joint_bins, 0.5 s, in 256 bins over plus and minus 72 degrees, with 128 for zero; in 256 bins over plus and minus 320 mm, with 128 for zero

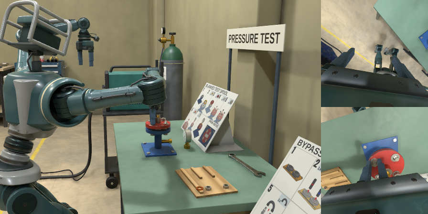R joints 105 51 -94 106 -79 94 85, 442 -226 148, 0 0 -100, 50 87 0, 18. L joints -16 140 41 89 138 -102 30, 390 284 378, 0 0 -100, 0 -100 0, 110. Torso joints 304. Base. Camera -413 -1280 499, 64 74 -21, 76 -65 0

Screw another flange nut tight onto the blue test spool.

128 128 128 128 128 128 132 78 128 128 128 128 128 128 128 255 128 128 128 128
